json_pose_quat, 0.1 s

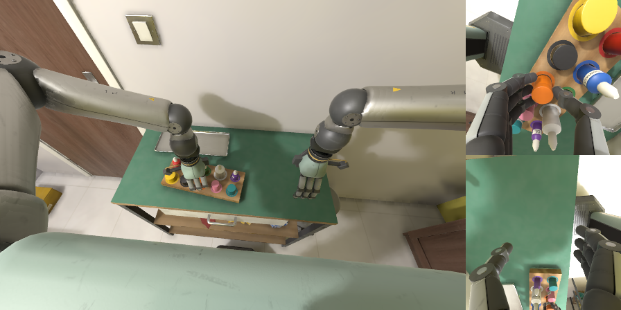R 415 -205 941, -1 0 -100, -100 0 1, 105, tips 0 -62 145, 23 60 147, 0 60 147, -23 60 147. L 412 165 874, 0 -1 -100, 94 33 -1, 30, tips 0 24 145, 23 -19 146, 0 -24 147, -23 -19 146. Base. Head 5 56. Camera 126 6 1493, 55 5 -83, 9 -100 0
{"right": {"position": [0.415, -0.205, 0.941], "rotation": [0.006, 0.708, -0.707, -0.005], "gripper": 0.105, "thumb": [0.000, -0.062, 0.145], "index": [0.023, 0.060, 0.147], "middle": [0.000, 0.060, 0.147], "ring": [-0.023, 0.060, 0.147]}, "left": {"position": [0.412, 0.165, 0.874], "rotation": [0.003, 0.577, 0.817, -0.006], "gripper": 0.030, "thumb": [0.000, 0.024, 0.145], "index": [0.023, -0.019, 0.146], "middle": [0.000, -0.024, 0.147], "ring": [-0.023, -0.019, 0.146]}, "base": [0.000, 0.000, 0.000], "head": [0.088, 0.977]}

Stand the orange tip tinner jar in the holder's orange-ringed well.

{"right": {"gripper": 0.106}, "left": {"position": [0.412, 0.164, 0.870], "gripper": 0.015, "thumb": [0.000, 0.019, 0.144], "middle": [0.000, -0.017, 0.145]}}
